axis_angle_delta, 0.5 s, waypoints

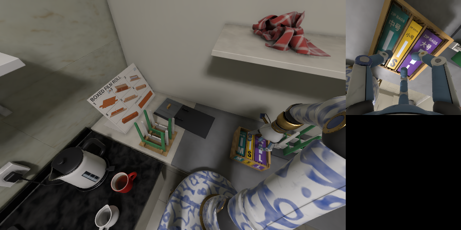R 446 -119 941, 2 5 -100, -3 -100 -5, 44, tips 0 -35 147, 23 16 145, -23 15 145. Base. Camera 9 181 1525, 57 25 -78, 40 -92 0

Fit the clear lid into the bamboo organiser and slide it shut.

position: 0.0 0.0 2.0; rotation: 0.30 0.95 -0.06 0.2; gripper: 5.1; thumb: 0.0 0.1 0.0; index: 0.6 0.1 0.2; middle: -0.5 0.1 0.1
base: 0.0 0.0 0.0
